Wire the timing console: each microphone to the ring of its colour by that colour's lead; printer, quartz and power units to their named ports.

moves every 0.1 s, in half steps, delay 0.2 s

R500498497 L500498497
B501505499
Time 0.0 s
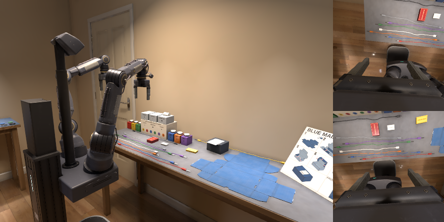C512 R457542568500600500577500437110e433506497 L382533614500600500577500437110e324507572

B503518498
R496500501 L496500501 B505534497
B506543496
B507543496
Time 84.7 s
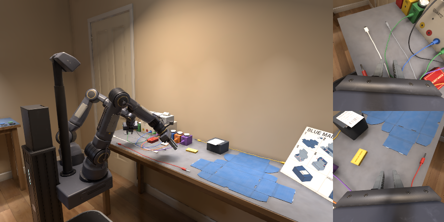C512 R516620537563577490484501401024e435531495 L423619615479577560594500533024e366539589

R518498398500538500500 L455500448500462500500e505498486
R515500404500538500500 L458502451500462500500
R511510416500538500500 L463510458500464500500
R507518438499536499500 L471520469499464501500
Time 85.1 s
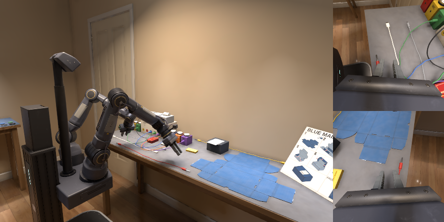C512 R521620515558577473457501410024e435531492 L414620604463577552582500557024e367539586

R502522466499528499500 L483524483499472501500
R498522487500520500500 L491522492500480500500
R497512497 L494512497500490500500
Re508504500 L497504500
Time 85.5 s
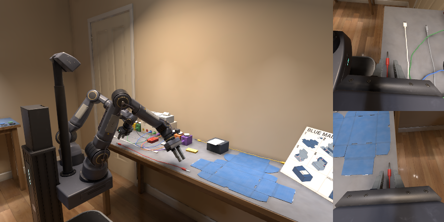C512 R523624504550577460438500422027e438532494 L409624598452577543567500574027e369540585

hold
hold
L497500500
hold
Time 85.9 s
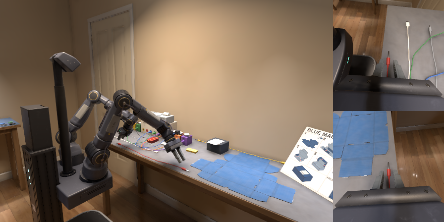C512 R523625504549577459436500423027e440533495 L409625598451577541565501576027e371541585

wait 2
R501514496500502500500 L493516504
R506532494500504500500 L489534509
R507540493 L487542510500498500500
R506534494499502499500 L489536506
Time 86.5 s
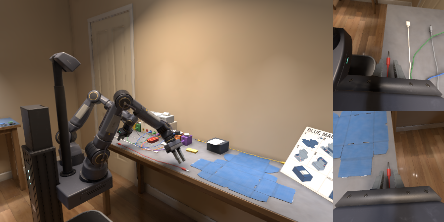C512 R523627503549577459435500424027e440533496 L408627599451577541565501576027e371541585

R501530496500502500500 L492530503
R500526497 L494526503
R500514497 L496516501
hold
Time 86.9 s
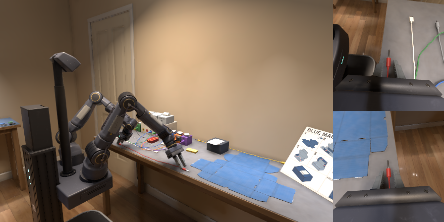C512 R525635502548577458434500425027e445536500 L407635600450577541564501577027e373544586

hold
R497498500500500500474 L499498499500500497473
hold
L497498500500500500500
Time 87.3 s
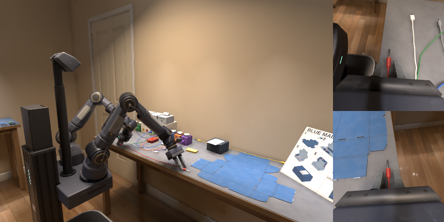C512 R525636502548577458434500425027e446537501 L407636600450577541564501577027e374544587

hold
L497500500
hold
hold
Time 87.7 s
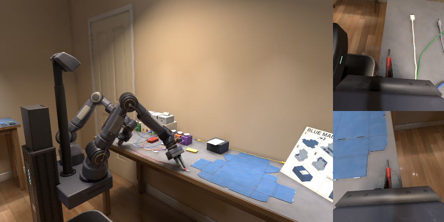C512 R525636502548577458434500425013e446537501 L407636600451577541564500577012e374544586

hold
R494478506499492499500 L501492499500504500500
R490458510499484499500 L503482497500508500500
R486432509500478500500 L506470497501512499500e486490500
R482416505500476500500 L507462498501516499500
R477400500500476500500 L504462513500520500500
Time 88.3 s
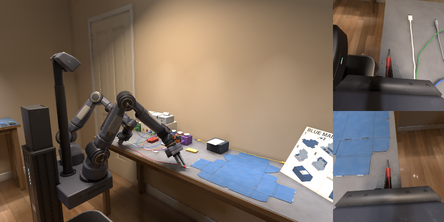C512 R524631503551576461439500421013e443535498 L407634600452577543567500574012e373543586

R473398502500476500500 L499470527500522500500
R461414532500474500500 L492478545500524500500
R450438566500472500500 L487484554500524500500
R444460590500470500500 L485488561500524500500
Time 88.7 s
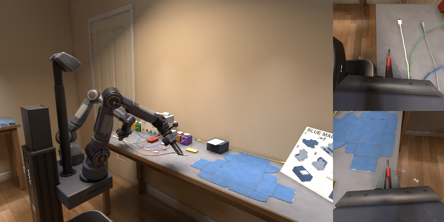C512 R519611504557577471455500411013e429530485 L408627604459577549577500564012e368540586

R442478597500472500500 L485488561500524500500
R441486599500474500500 L484488560500524500500
R439488600500474500500 L485488558500524500500
R440486603500472500500 L485490561501524499500
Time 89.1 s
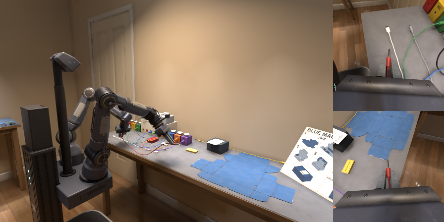C512 R508604523562577483474500403013e423529479 L406625616468577555587500549012e360537590

R441488601500472500500 L485490561501524499500
R440488603501472501500 L484488560500524500500
R439488600501474501500 L485488558500524500500
R441486601500474500500 L485488558500524500500
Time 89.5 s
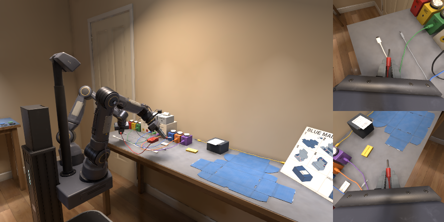C512 R495602544564576495494499400013e424529481 L403623629478577560594500533012e352535594

R442486600501474499500 L485490558500522500500
R441488601501472499500 L487492557500522500500
R439488600500472500500 L485494558501524499500
R439488600500472500500 L485494558501524499500
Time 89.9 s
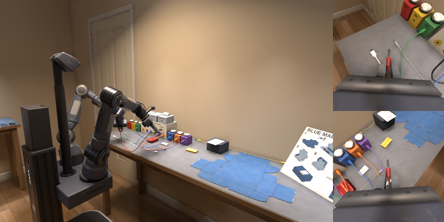C512 R483599566564576508513500401013e428529488 L400621641489577563599501517012e343533596

R439486600501474501500 L487496557500524500500
R439486600501474501500 L487498557500524500500
R439488600500472500500 L487498560500524500500
R439488600501472499500 L485500558500524500500
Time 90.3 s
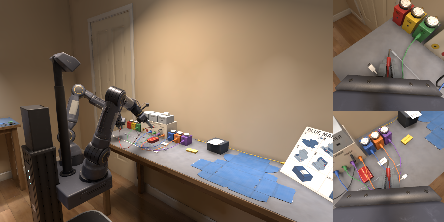C512 R471597587561577520531500405013e430529499 L398620654500577564600501500012e335533598

R438486599501472499500 L487500557501524499500
R438486599500472500500 L487500557501524499500
R439488597501474501500 L487500557500522500500
R439488600501474501500 L487502557500522500500
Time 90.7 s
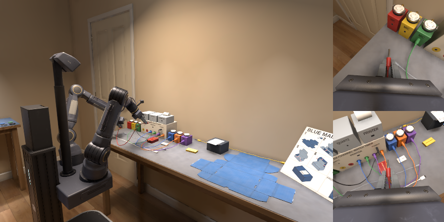C512 R458594608556577532550499413013e431530512 L395621666511577563598500482012e329533601

R438488601501472499500e500524572 L487502557500524500500
R439492600501472499500 L485502555500524500500
R444504596503474500500 L487502554500524500500
R455534584501478501500 L490504554500524500500
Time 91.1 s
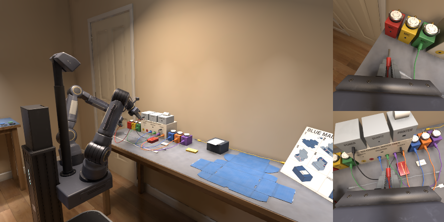C512 R445592630549577542566499425013e430534527 L392621679522577560594500466012e325535604

R471566570500482500500 L492504551501524499500
R495592545 L495506543501520499500
R508604527 L498506537500518500500
R513594515 L503508528500516500500
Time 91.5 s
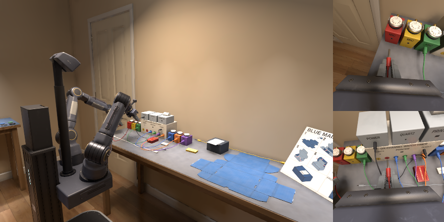C512 R437602647542577548576500435013e429541541 L390623690532577556587500451012e321539610

R517582514 L507514524500516500500
R519564515 L512518520501514499500
R519548518e513532527 L514520517500512500500
R520538519 L514516511501510501500
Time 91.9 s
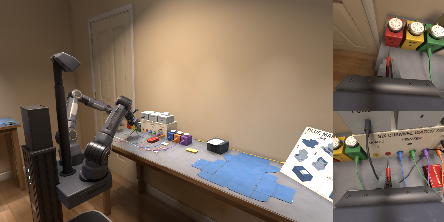C512 R440621651542577548576500435013e429548549 L391625697538577551581500441012e318544617

R520530519 L511512508501508501500
R512516511 L506506503
hold
hold
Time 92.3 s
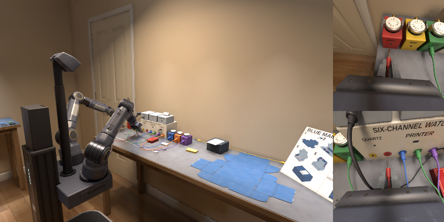C512 R444629656542577548576500435013e431554555 L394629699541577549577500436012e318548622

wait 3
R501498496 L501496496
L503496494
hold
hold
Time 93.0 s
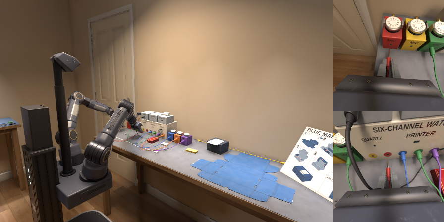C512 R444629656542577548576500435013e431554555 L394629699541577549577500436012e318549622

hold
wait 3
R507500504500498500500 L509498506
R514500511 L514496511500502500500
R517500514 L517498511
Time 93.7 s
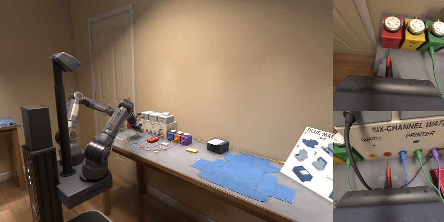C512 R444629656542577549576500435013e431554555 L394629699541577549577500436012e319549622

R513498513 L512496511
R512498511 L513496510
R513498513 L513496513501500499500
R516496515 L516498515e507520518
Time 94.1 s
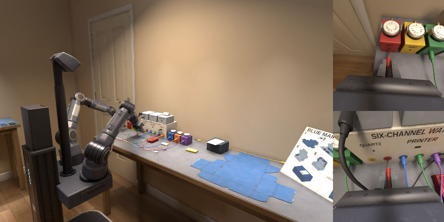C512 R447629659541577549577500436013e432557557 L397629702541577549576500435012e320551625

R519498518501500499500 L519498518501500499500
R520498519 L519498521
R523498522504500499500 L520498522
R523498522 L522498524503500497500
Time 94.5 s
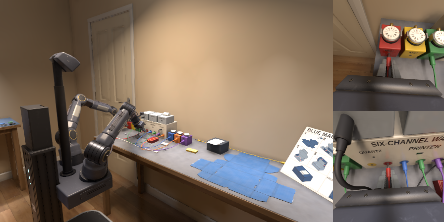C512 R450629662542577549577499436013e433560559 L400629706542577549576500435012e322554627

R527498526 L523498525
R524498524 L519498518
hold
hold
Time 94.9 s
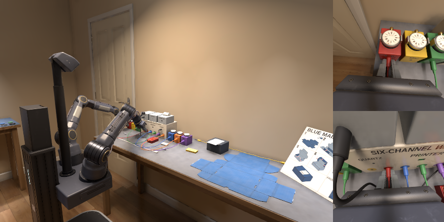C512 R453629665541577548576500436013e433563561 L402629708541577548576500435012e324557630

hold
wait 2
R507496504504500499500 L506496506506500497500
R501496496503500500500 L500496497503500497500
R500496494 L499496496
